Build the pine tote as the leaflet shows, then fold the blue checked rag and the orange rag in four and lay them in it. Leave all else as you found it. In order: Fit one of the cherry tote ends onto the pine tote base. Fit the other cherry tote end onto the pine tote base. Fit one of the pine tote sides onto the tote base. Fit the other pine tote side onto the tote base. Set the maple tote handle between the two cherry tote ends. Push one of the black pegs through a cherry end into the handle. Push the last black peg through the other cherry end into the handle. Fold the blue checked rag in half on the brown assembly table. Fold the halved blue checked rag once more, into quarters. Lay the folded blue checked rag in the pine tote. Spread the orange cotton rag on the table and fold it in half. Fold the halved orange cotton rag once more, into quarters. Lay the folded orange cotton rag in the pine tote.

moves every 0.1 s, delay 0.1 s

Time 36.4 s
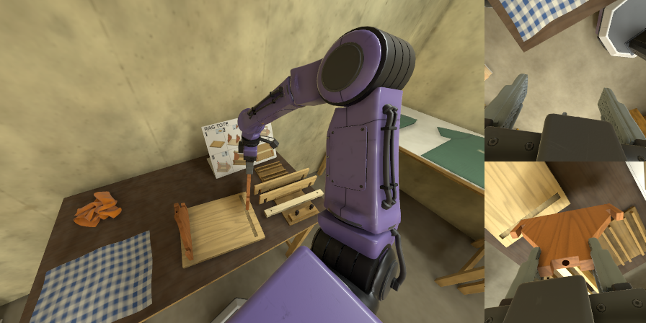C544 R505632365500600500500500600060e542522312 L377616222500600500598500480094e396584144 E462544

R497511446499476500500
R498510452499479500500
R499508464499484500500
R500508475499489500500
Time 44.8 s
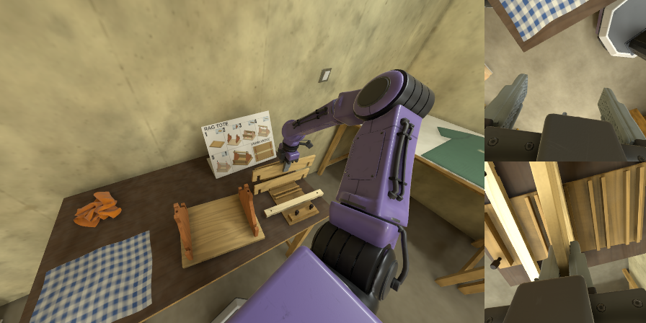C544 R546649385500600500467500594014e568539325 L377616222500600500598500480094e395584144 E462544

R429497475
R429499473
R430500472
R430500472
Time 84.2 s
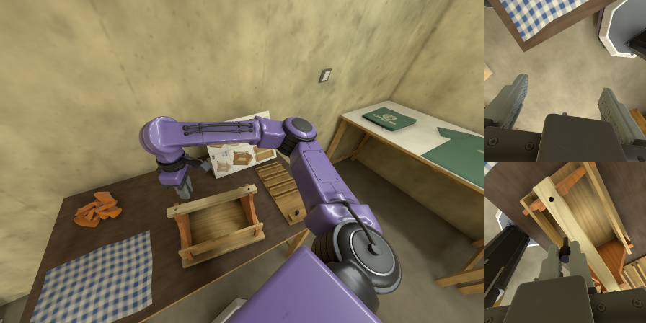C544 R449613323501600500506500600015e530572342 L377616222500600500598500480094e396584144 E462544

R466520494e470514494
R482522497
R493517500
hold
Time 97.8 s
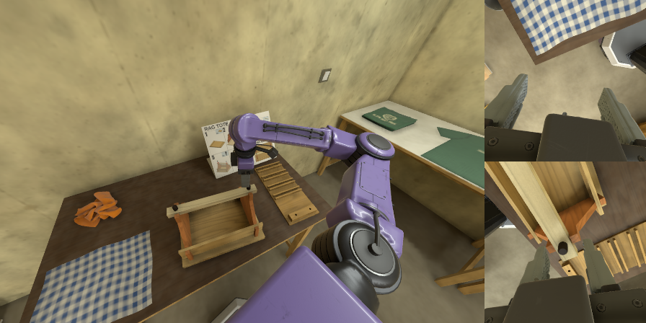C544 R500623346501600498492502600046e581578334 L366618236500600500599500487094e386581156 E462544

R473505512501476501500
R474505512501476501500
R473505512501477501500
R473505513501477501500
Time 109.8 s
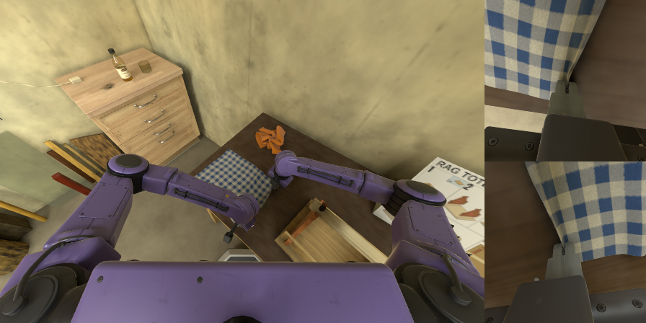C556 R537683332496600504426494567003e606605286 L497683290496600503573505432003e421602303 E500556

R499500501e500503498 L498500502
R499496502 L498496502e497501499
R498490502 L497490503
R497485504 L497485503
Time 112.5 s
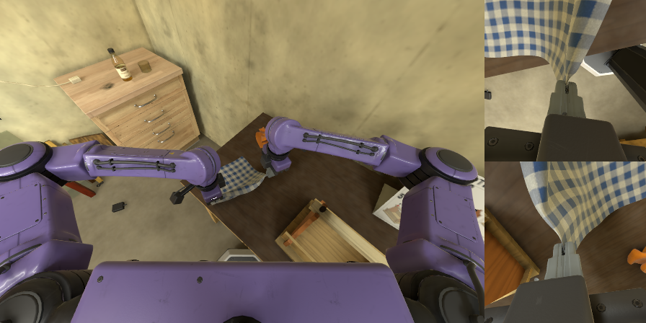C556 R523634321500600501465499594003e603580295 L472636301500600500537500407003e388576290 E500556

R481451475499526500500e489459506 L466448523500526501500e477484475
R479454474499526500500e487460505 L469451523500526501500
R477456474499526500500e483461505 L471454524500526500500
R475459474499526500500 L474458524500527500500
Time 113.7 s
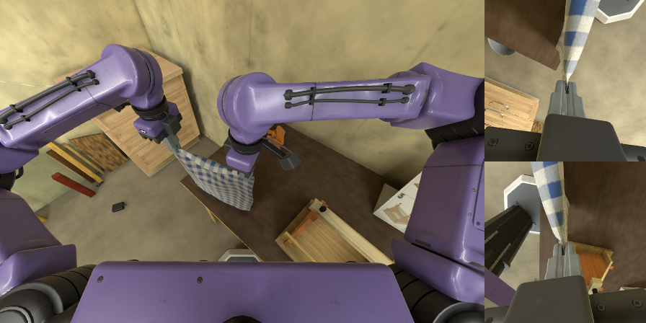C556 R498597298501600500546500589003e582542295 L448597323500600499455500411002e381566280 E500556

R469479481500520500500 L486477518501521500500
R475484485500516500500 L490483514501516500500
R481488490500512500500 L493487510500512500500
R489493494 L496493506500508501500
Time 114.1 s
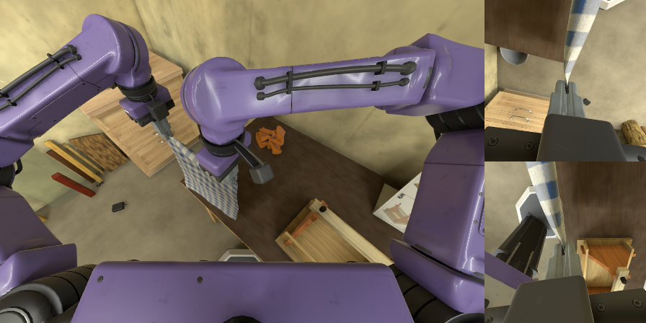C556 R490591293501600500562499578003e574534293 L444591328501600500438500422002e382565280 E500556

hold
hold
hold
hold
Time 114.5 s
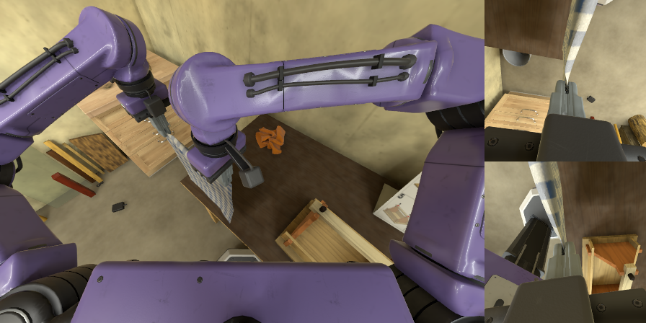C556 R488590292500600500565500576003e572533292 L444590329500600500435500424002e382564281 E500556

hold
hold
hold
hold
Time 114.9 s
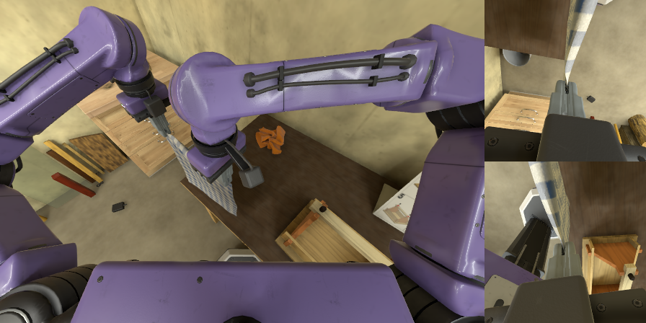C556 R488590292500600500565500576003e572533292 L444590329500600500435500424002e382564281 E500556

hold
hold
hold
hold
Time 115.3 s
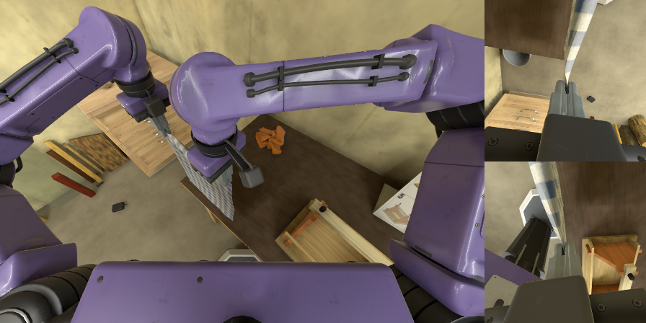C556 R488590292500600500565500576003e572533292 L444590329500600500435500424002e382564281 E500556

hold
hold
hold
hold
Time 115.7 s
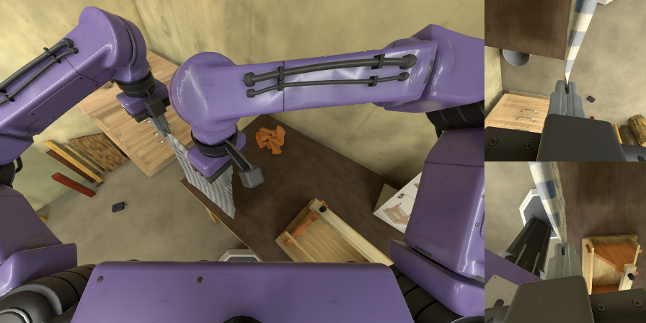C556 R488590292500600500565500576003e572533292 L444590329500600500435500424002e382564281 E500556

hold
hold
hold
hold
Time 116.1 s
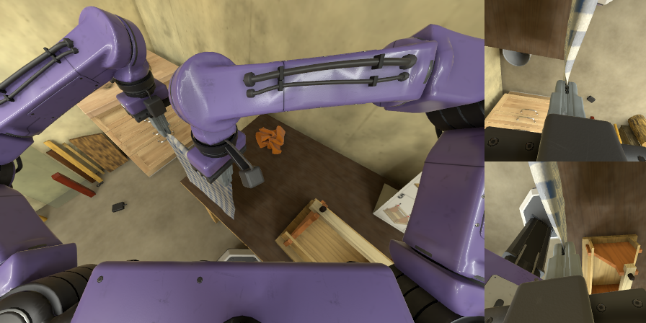C556 R488590292500600500565500576003e572533292 L444590329500600500435500424002e382564281 E500556

hold
R504503505 L504503505
R509507511 L509507511e508506511
R516513519 L516513519e514509518
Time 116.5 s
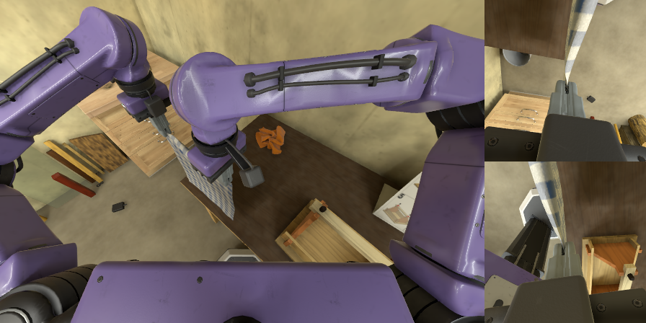C556 R489591293501600500565499576003e573534293 L445591330500600500435500424002e383564282 E500556

R522518525 L522518525e519512523
R526521529 L526521529e522513525
R527522530 L527522530e524514525
R527524530 L527524530e525516524
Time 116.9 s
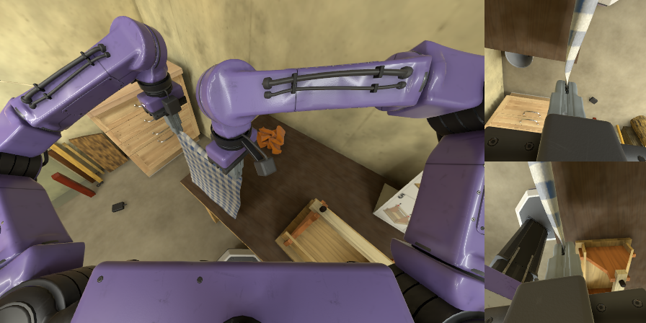C556 R496596301500600500565500576003e579539294 L451597338500600499435499424002e389568289 E500556

R526526529 L526526529
R525529529 L525529529
R525532528e521527506 L525532529
R525535528 L525535529
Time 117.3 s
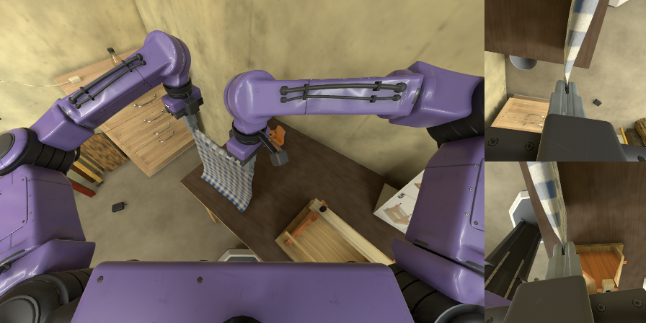C556 R504605310500600500565500576003e586546296 L459605348500600499435499424002e397573296 E500556

R525536528 L525536528
R524537528e512517501 L524537528e529526515
R524536527e517527502 L524537528
R524536527e516529502 L524537528
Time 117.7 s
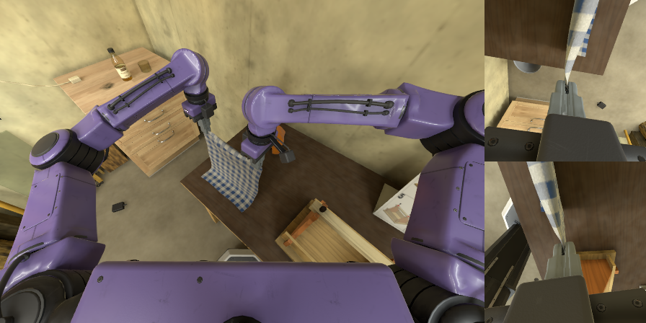C556 R511616319501600500565500576003e592554297 L467616356500600499435499424002e407580302 E500556

R524536527 L524536528
R525537528 L525537528
R525537528 L524536528
R524536528 L524537528
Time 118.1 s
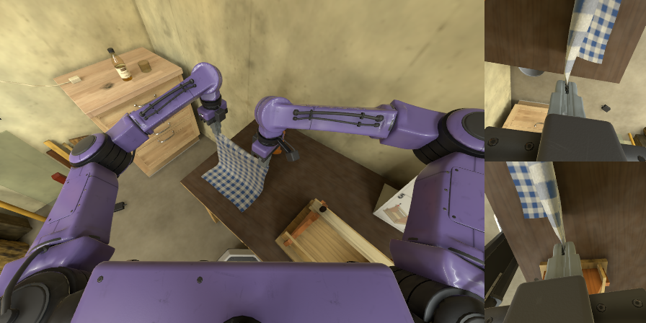C556 R518627327500600500565500576003e595561297 L473627364500600499435499424002e415585305 E500556

R524536528e510525499 L524536528e541516505
R524535527e509525499 L524536527e544514504
R523534526e508524499 L523534526e546510503
R520528522 L519529522e541506501
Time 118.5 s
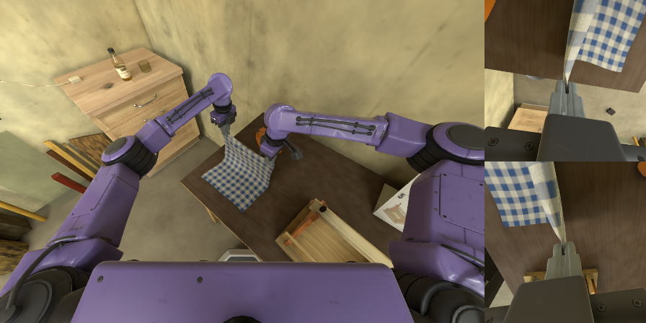C556 R526639337500600500565500576003e599571297 L482639374500600499435499424002e432590307 E500556

R515522516 L515522517
R509513509 L508513511
hold
R501502502
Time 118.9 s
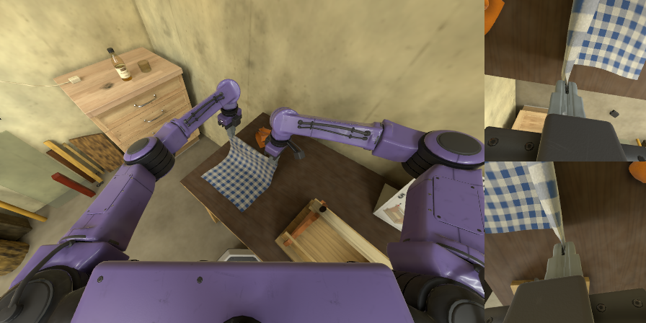C556 R530645341500600500565500576003e600574297 L485645378500600500435499424002e441591307 E500556

L500500501
L500500500
hold
hold
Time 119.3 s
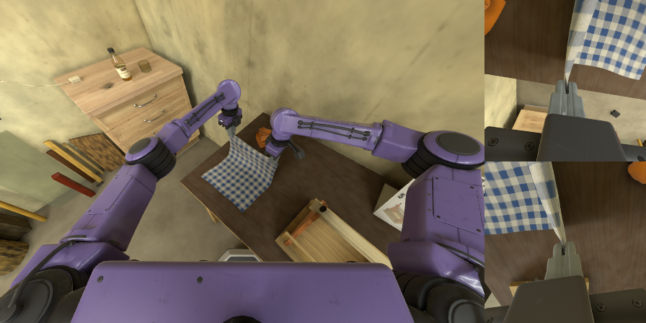C556 R530645341501600500565500576003e600574297 L486645378500600500435500424002e441591307 E500556

hold
R495502495502500499500 L496503496502500498500
R490506490504500497500 L491506491504500496500
R482511482508500493500 L483512483508500493500
R475516475511500490500 L475516476510500490500e425528483
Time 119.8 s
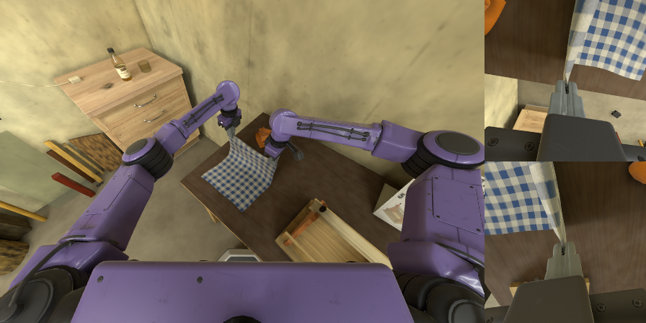C556 R529646340502600502565497576003e598574298 L484646377502600503435503424002e432594307 E500556

R470520470513500488500 L469520470513500488500e417532472
R467523467514500488500e461498519 L467523466514500487500e419532463
R467526466515500487500e453500520 L467526465515500487500e424529455
R468528466515500487500e444503520 L468528465515500486500e430525450
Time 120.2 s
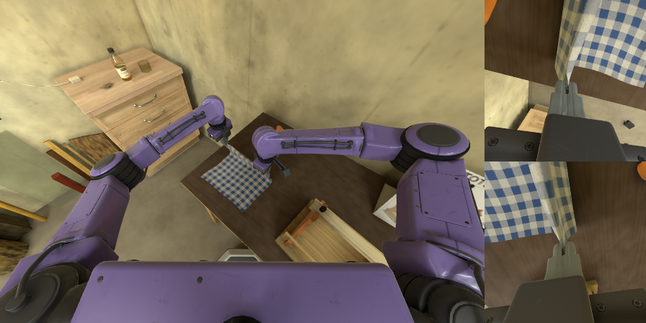C556 R520652331514598516563479575003e588573303 L476652368513598517437521426002e407603297 E500556

R469530467515500487500e436505518 L469531466514501486500e437521446
R469532468515500488500e431508514 L469532467514501487500e444516444
R469533469515500488500e427511510 L469533468514501488500e451511444
R470533470514500489500e425515504 L470533469513500488500e457506445
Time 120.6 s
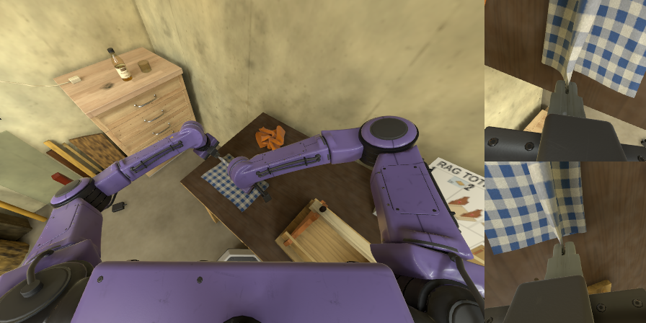C556 R511661322526592529559461570003e573574308 L467661359526592530440539430002e392608284 E500556

R472532471511500491500e432518499 L473532471511500490500e473502462
R474531474508500493500e442520495 L476531473509500492500e473498459
R478530477505500496500e454522493 L479530477e481498468
R481528480e465522492 L481529479
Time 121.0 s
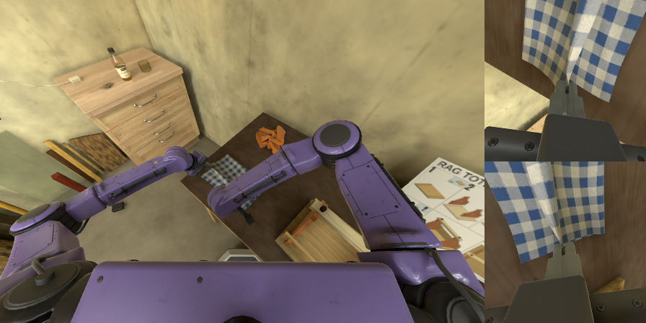C556 R502672312537583542554444563002e547581307 L457672349536583542446555436002e379609266 E500556

R484524483e476520493 L485525484
R487520486 L488520487
L492513492
R496507496
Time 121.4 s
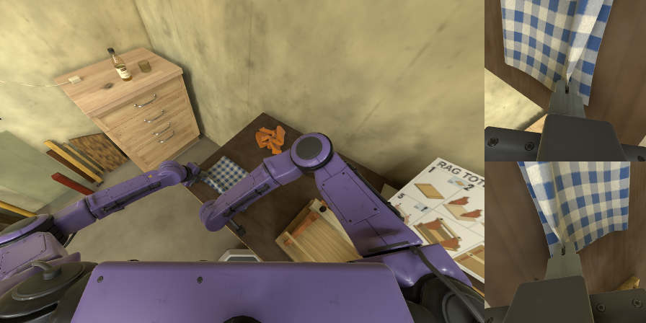C556 R497680307538582543553443562002e540586305 L452680344537582543447557437002e377609262 E500556

hold
hold
hold
hold
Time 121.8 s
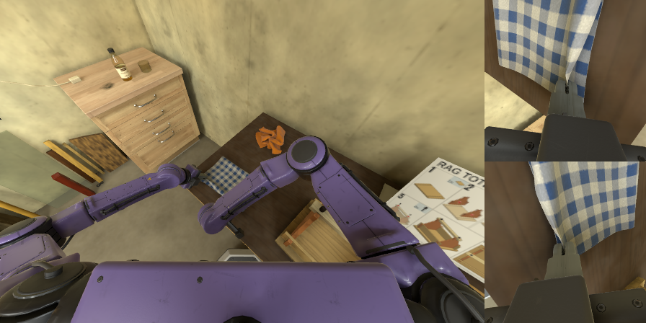C556 R496681306537582543553443563002e540587305 L452681343537582543447557437002e377609261 E500556

R500498499501500500512 L500498499501500499512
R500497499 L500497499
R500497499 L499498498500500500500
R499497499 L499497499
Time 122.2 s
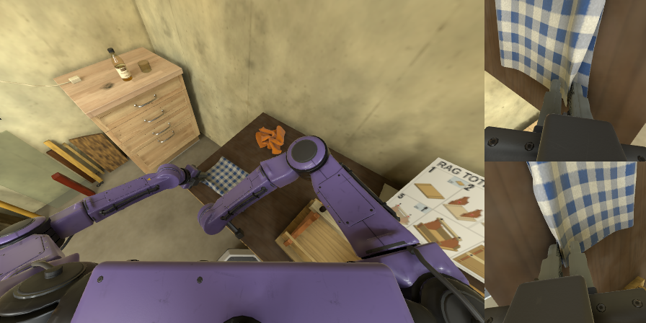C556 R496681306537582544553443562014e539587305 L452681343538582544447558438014e376609261 E500556

R497493497 L497493497
R496488495499500500500 L495487495
R494485494497500502500 L494477493
R494485495494500504500 L496469493500499500524
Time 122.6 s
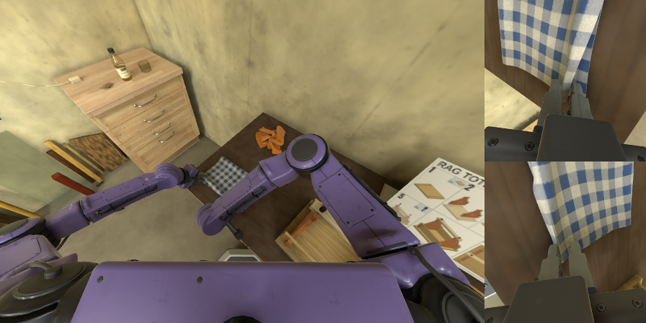C556 R495678305537582543553443563014e539584305 L450677342537582544447557438014e375606260 E500556

R494488497490500508500e526497507 L504468494498494500500
R496490500487500511500e536502508 L514473494495488499500
R496492503484500514500e545505508 L523483495493482499500
R497493504483500516500e549508506 L528493494492479499500
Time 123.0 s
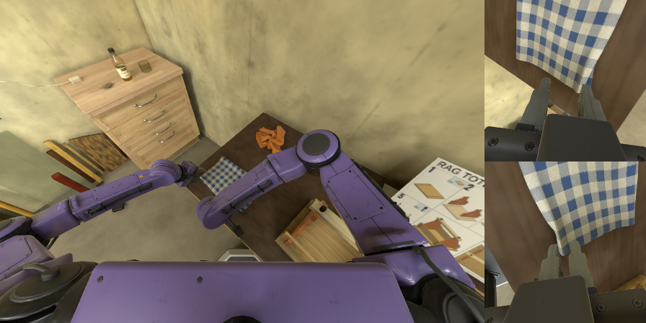C556 R493674304529590532558457569014e548584307 L453668340534583544454555431038e374604261 E500556

R497494505482500516500e548511503 L530499494491477499500
R498493505482500516500 L531501493491476499500e523527520
R500491506481500516500 L531502493491476498500e527528521
R505490508482500516500 L531502492491475499500e529527521
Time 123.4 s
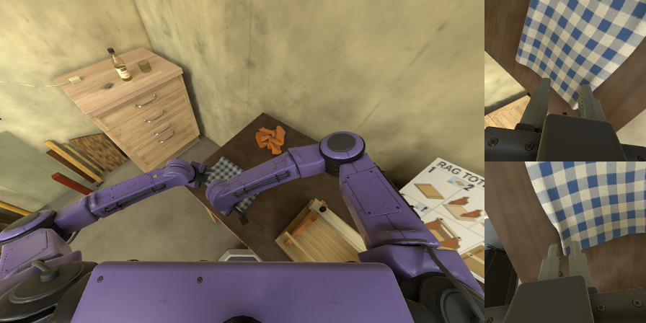C556 R492672306512598513564482575014e563587308 L462668338524587543474548416038e381612267 E500556

R520487515486500513500 L531503492491476499500e531525522
R537484523491500509500 L531502492491476499500e533523522
R551483529 L531502492491476499500e535521522
R558482531 L531502492491476499500e536520521
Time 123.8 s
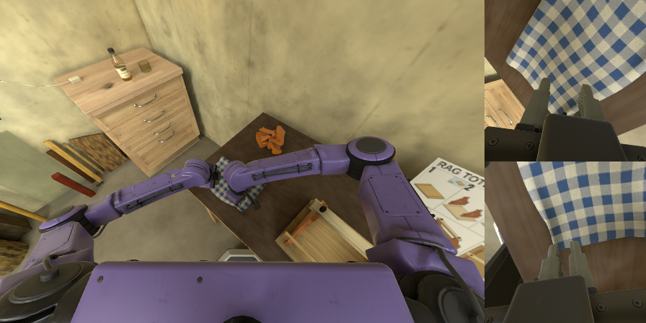C556 R501667311501600501565499576014e580588305 L472669335514591539498540408038e390619273 E500556

R561482531 L531502491491475499500e538518520
R562482531 L531503490491476499500e539516519
R563482528 L532502490491476498500e539514518
R565481526 L532502491491476498500e540512516
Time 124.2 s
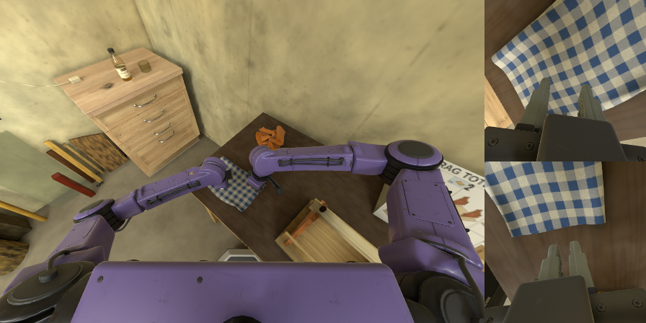C556 R520662321500600500565500576014e597584298 L482670332506594532523530407038e402624280 E500556

R566481522 L532502491491476499500e540511515
R567480519 L532502491491476499500e541509514
R567480516 L532502490491476499500e540507513
R566480514 L532502490491476498500e539505511
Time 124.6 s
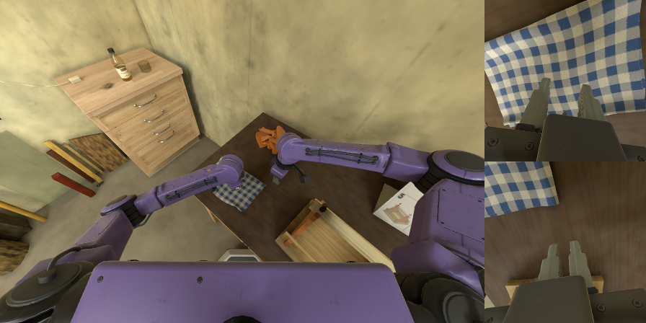C556 R538656327500600500565500576014e608581291 L490671330501597525544522413038e412627283 E500556

R562481513 L532502490491476498500e538503510
R555484511 L532502490491476498500e538502509
R543487509 L532501490491476499500e537501508
R531491506 L531501490491476499500e536499507
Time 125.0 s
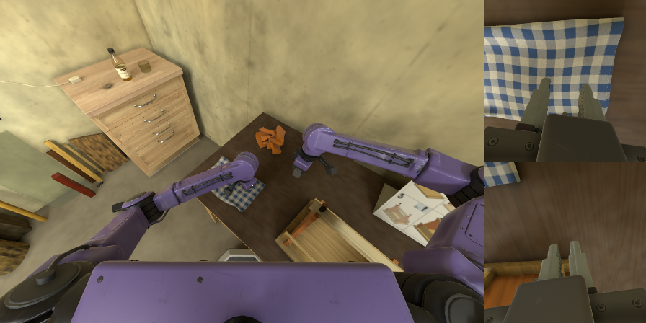C556 R558650332500600500565500576014e620579277 L502671327497599514568512428038e426628287 E500556

R518494504 L529502491491478499500e533499505
L526504492492480499500e528499503
R503499500 L520507494494485499500
L514510496496490499500
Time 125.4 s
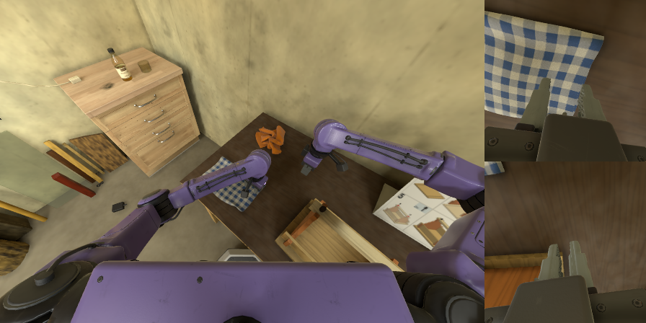C556 R563649333500600500565500576014e622578275 L510672324496600504583506444038e436628289 E500556

L507509498
hold
hold
L500501500
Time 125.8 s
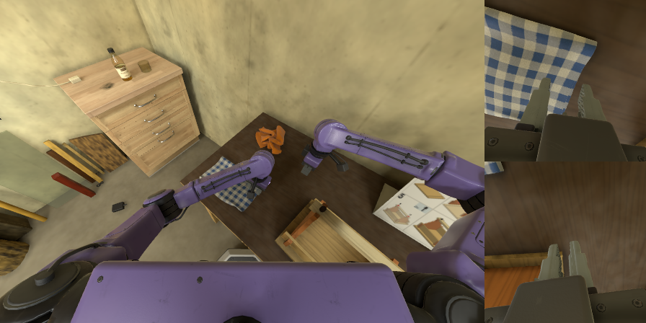C556 R563649333500600500565500576014e622578275 L512675324496600502585504448038e438628289 E500556

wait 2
L500507500
L500514500500499500500
L500521500e502507493
L501523500e503507492
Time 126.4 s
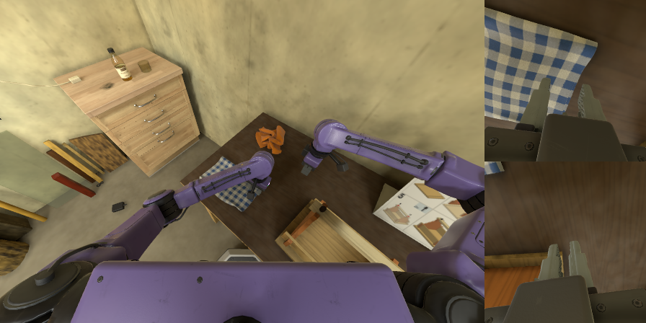C556 R563649333500600500565500576014e622578275 L512676324496600502585504448038e438629288 E500556

L501521500e502507492
L501517500
R500500500 L500511500
hold
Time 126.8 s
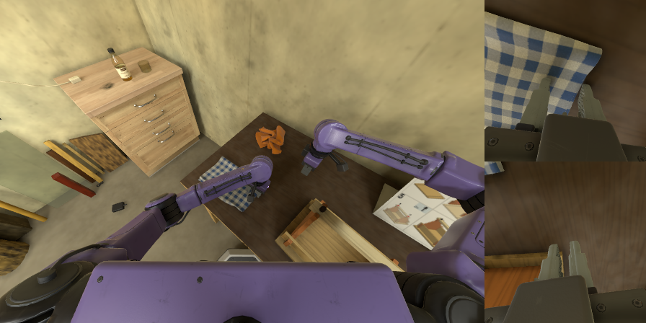C556 R563649333500600500565500576014e622578275 L513683324496600502586504448038e439631286 E500556

hold
hold
L498506500
L497506501500500501491
L496506502
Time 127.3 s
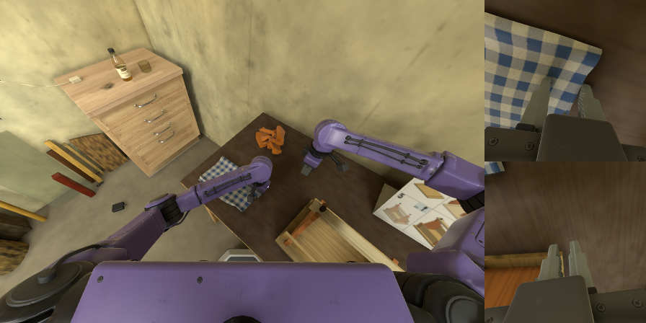C556 R563649333500600500565499576014e622578275 L513683324497600502586504448038e439631287 E500556

L494506503500499502490
L492505504501499503500
L491505504501499503490
L491505504501500503500
